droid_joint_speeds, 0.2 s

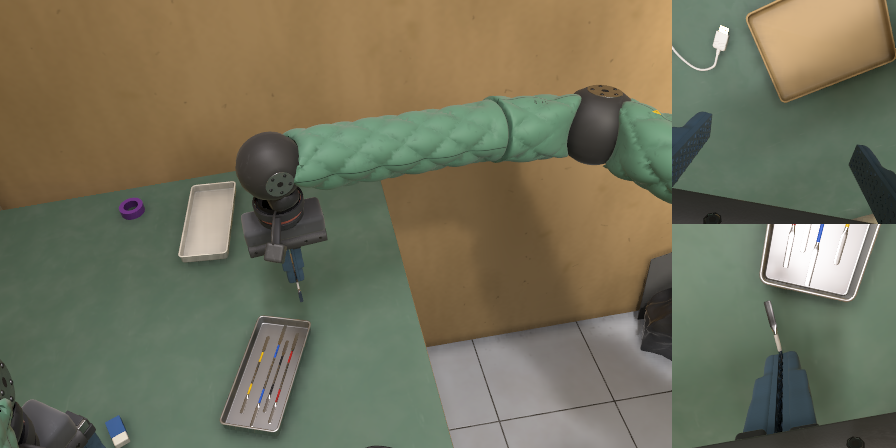R joints 82 35 -72 85 82 -102 100, 896 -179 64, 0 -1 -100, 78 62 0, 2. L joints 104 44 -89 86 99 -101 43, 869 282 216, 0 0 -100, 0 100 0, 110. Torso joints 481. Camera 462 375 826, 38 -61 -69, -89 -44 -11

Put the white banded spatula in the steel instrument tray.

[-0.08, -0.24, 0.06, 0.06, -0.04, -0.01, 1.19, 1.00, -0.01, 0.00, 0.00, 0.01, -0.01, 0.01, 0.00, 0.00, 0.010]
